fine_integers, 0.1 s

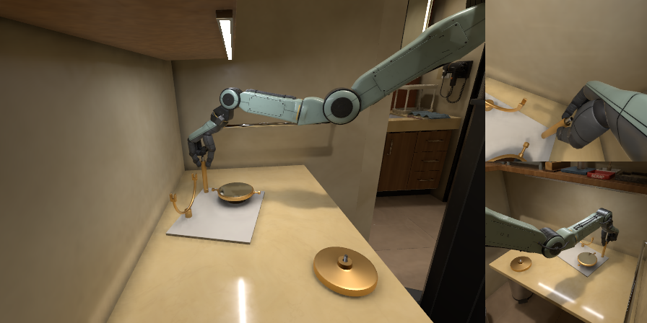R 782 -361 131, -1 0 -100, 89 -46 -1, 6, tips 20 37 148, 21 73 150, 8 52 90, -13 48 79. Base. Camera 785 501 426, -17 -93 -33, -98 19 -4
78204,-36062,13061,-26830,-16283,75,648,1974,3706,14832,2134,7309,15020,831,5218,8986,-1343,4790,7928,0,0,0

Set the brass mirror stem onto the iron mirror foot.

78195,-36058,12972,-26857,-16291,53,204,1965,3848,14826,2134,6809,15020,828,5214,8992,-1345,4789,7937,23,0,1
